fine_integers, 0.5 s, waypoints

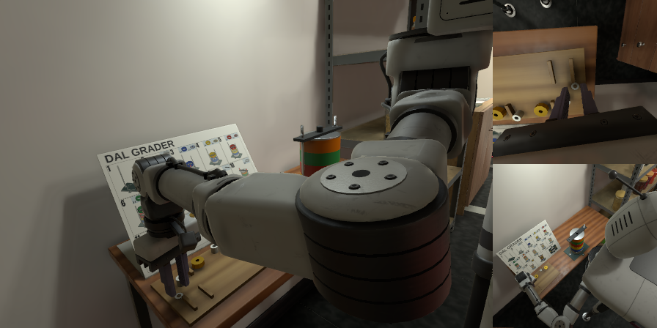R 582 307 38, 0 1 -100, -3 100 1, 22. Base. Camera 175 540 407, 63 -72 -30, -77 -63 -9
58156,30742,3827,-507,31393,102,2211,0,0,0

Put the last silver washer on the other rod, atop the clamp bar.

58375,30722,1919,-506,31388,126,2211,5,-8,0
